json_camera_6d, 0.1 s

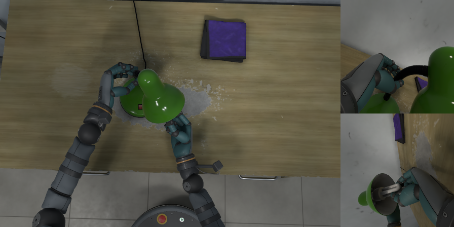R -4 1 1067, -59 -70 -40, 29 -64 71, 9, tips 17 32 123, 15 68 126, 7 44 65, -10 40 58, -22 41 53. L -104 -117 1071, 80 -39 46, 42 91 4, 16, tips 16 -29 124, 21 -60 126, 4 -60 125, -12 -56 121, -28 -56 109. Camera 1177, 0 -20 -98
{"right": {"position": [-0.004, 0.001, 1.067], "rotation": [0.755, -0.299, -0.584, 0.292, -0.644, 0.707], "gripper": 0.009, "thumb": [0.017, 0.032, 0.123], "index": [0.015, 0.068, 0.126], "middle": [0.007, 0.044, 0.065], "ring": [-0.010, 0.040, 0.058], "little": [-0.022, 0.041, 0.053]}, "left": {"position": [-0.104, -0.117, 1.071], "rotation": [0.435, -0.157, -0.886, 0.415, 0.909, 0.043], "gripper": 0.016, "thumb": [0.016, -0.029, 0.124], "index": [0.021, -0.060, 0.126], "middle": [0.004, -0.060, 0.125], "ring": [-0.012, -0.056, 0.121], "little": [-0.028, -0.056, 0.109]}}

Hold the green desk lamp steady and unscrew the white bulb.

{"right": {"position": [-0.004, 0.001, 1.067], "rotation": [0.769, -0.340, -0.542, 0.245, -0.626, 0.741], "gripper": 0.013, "thumb": [0.017, 0.026, 0.124], "index": [0.015, 0.072, 0.126], "middle": [0.007, 0.044, 0.066], "ring": [-0.010, 0.040, 0.059], "little": [-0.022, 0.041, 0.053]}, "left": {"position": [-0.105, -0.117, 1.071], "rotation": [0.433, -0.159, -0.887, 0.416, 0.908, 0.040], "gripper": 0.001, "thumb": [0.019, -0.065, 0.108], "index": [0.020, -0.039, 0.117], "middle": [0.004, -0.050, 0.120], "ring": [-0.011, -0.050, 0.119], "little": [-0.028, -0.056, 0.109]}}
